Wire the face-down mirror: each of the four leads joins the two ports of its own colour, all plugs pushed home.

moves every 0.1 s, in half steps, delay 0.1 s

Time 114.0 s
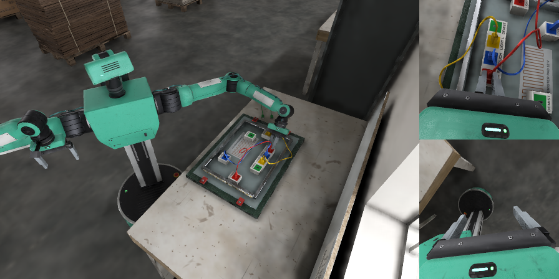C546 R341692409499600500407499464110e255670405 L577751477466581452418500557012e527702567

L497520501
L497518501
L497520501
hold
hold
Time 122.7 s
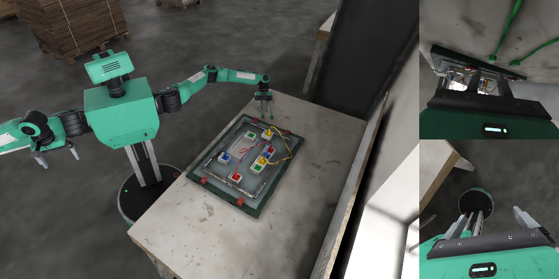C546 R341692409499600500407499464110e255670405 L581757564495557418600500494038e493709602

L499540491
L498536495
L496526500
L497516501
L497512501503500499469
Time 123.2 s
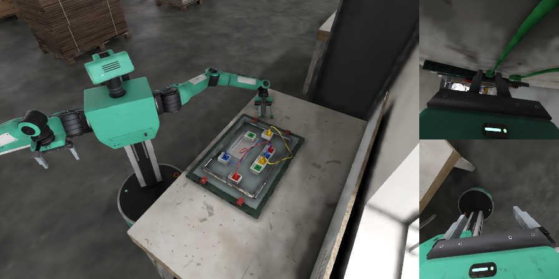C546 R341692409499600500407499464110e255670405 L581766563493556418600500491031e495714600

hold
L499512502
L502512501502500501500
hold
hold
L501484498512504498500
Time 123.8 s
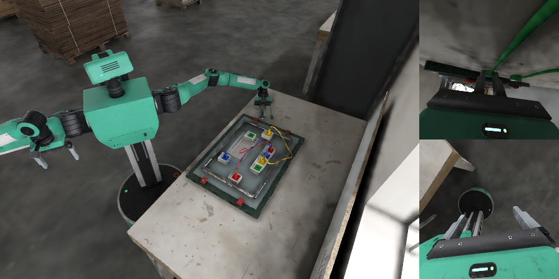C546 R340692409499600500407499464110e255670405 L581766563493557418600500491017e495714599

L498454495520506497500
L493428486527508498500
L486418482530510495500
L484420474533512494500
L483430472533512494500
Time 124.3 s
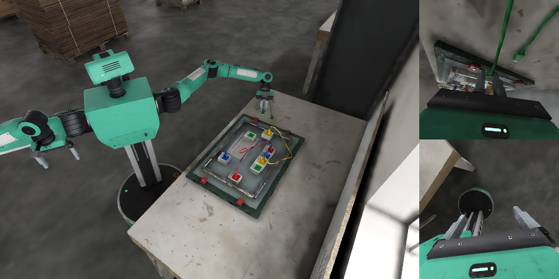C546 R341692409499600500407499464110e255670405 L579751559489574434599500484017e494699603

L483438467533512494500
L482442465531510493500
L479448461531510493500
L476452458532512491500
L475454456532512489500
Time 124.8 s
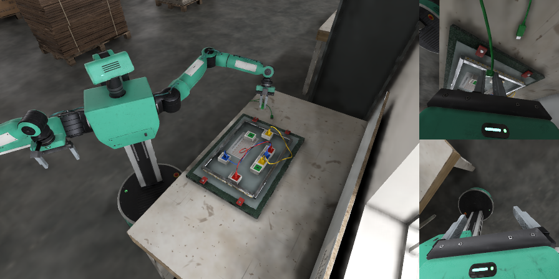C546 R341692409499600500407499464110e255670405 L574736549489592462596500473017e493679602

L475460454532510491500
L474468451530510490500
L473474449530512488500
L471478448531512486500
L470484445530512488500
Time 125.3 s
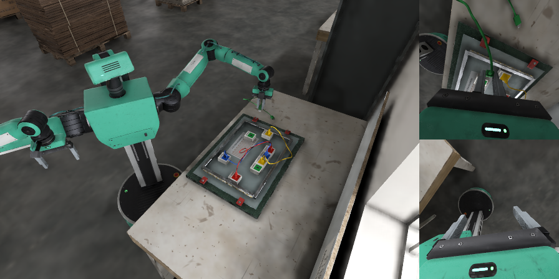C546 R341692409499600500407499464110e255670405 L568727535497600494593500463017e495664596

L469492443531512486500
L469500443529512486500
L469510443527512485500e540488460
L470522445527510485500
L471536448530510484500
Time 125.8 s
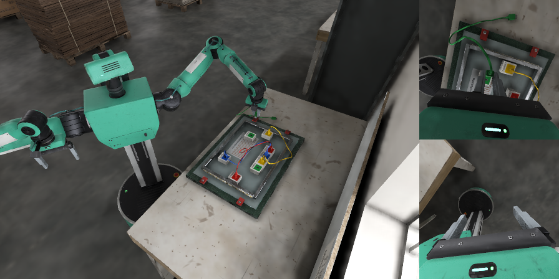C546 R341692409499600500407499464110e255670405 L559728518512597522588500452017e503656586

L475546454528512483500
L480552464526512484500
L485554477523510485500
L492552488518506488500
L493542495513506490500
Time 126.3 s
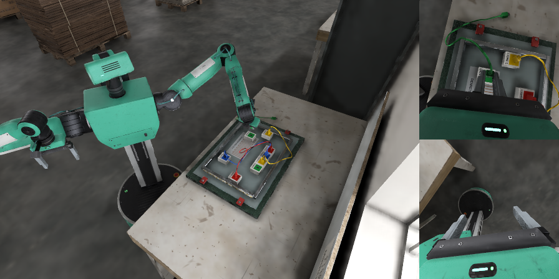C546 R341692409499600500407499464110e255670405 L554742508529585543583500444017e518660571

L496524500509504495500
hold
hold
hold
hold
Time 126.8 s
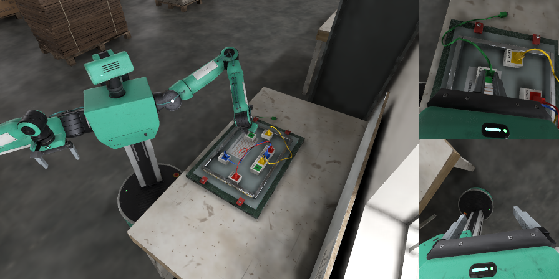C546 R341692409499600500407499464110e255670405 L554747508533582547582500443017e522663566

hold
hold
L499500502
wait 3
L499510497500498500500
L500520496
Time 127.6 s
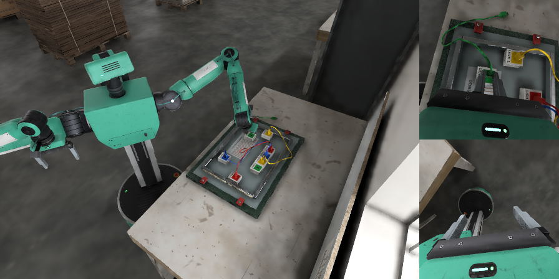C546 R341692409499600500407499464110e255670405 L554747508533582547582500443017e522663566

L501518498
L499512502
L497508501
L497506501
L499508504
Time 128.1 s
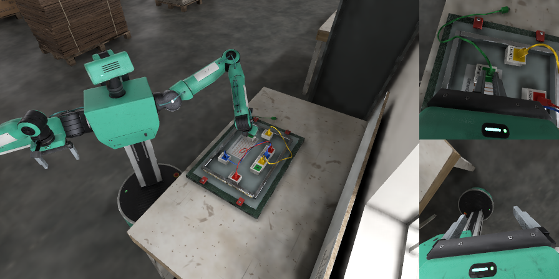C546 R341692409499600500407499464110e255670405 L554751507532582547582500443017e524666565

L499508502
L499508502
hold
hold
L499510502
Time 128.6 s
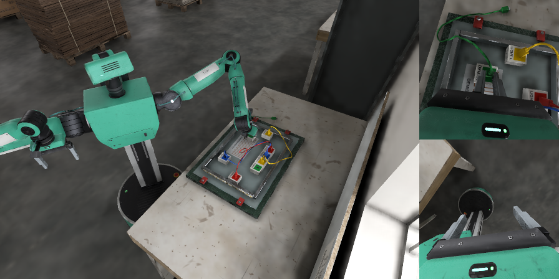C546 R341692409499600500407499464110e255670405 L554752507533581548582500443017e524667564

L499514502
L499516504
L499518504
L499518502
L499522502
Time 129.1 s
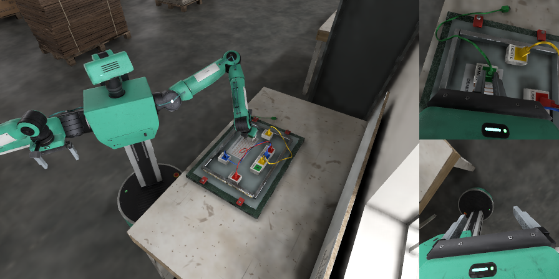C546 R340692409499600500407499464110e255670405 L554754507534581548582500443017e525667564

hold
hold
L499514502
L499508502
L499502502
L497496501
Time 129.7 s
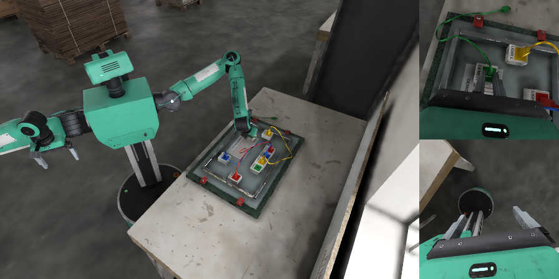C546 R341692409499600500407499464110e255670405 L554754507533581548583500444017e525668564

hold
hold
hold
L498496499500500500521
hold
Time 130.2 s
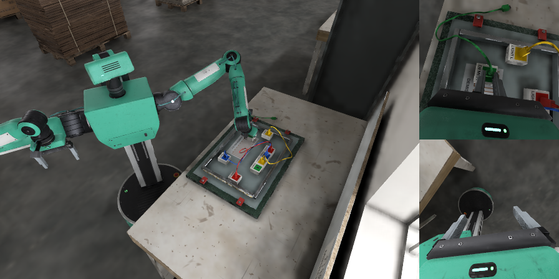C546 R341692409499600500407499464110e255670405 L554754507533582548582500443017e524667564

hold
hold
L497494501
L491470490
L485444479497498501500
L488432482491488505500
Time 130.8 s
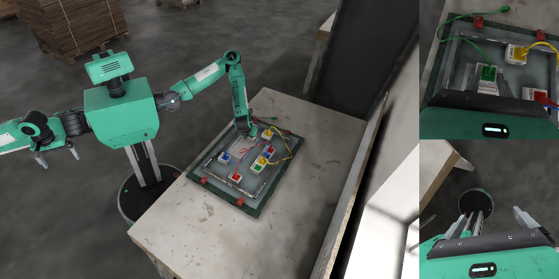C546 R341692409499600500407499464110e255670405 L554751506532582548582500443038e524667564

L498430495486476509500
L510440508481472510500
L518452520481472510500
L523462528480470507500
L526472532480470507500
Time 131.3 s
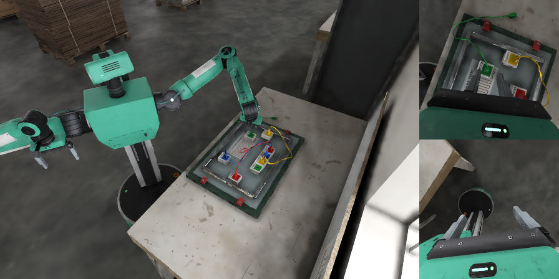C546 R341692409499600500407499464110e255670405 L554734505517590541592500461038e519662570

L527478534478472506500e472496532
L528482537479472505500
L528484537480470503500
L527488536478470500500
L527492536478472500500
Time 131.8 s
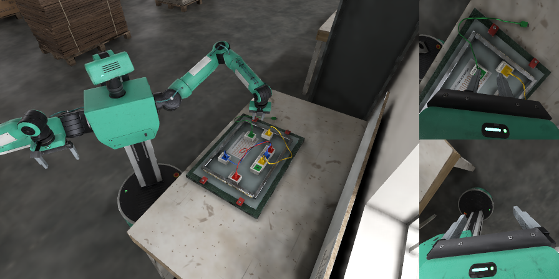C546 R341692409499600500407499464110e255670405 L562728514502597524599501488038e511660579

L527494536478472500500
L527496534477470498500
L527498534478472496500
L525500534478472496500
L525500536478470496500
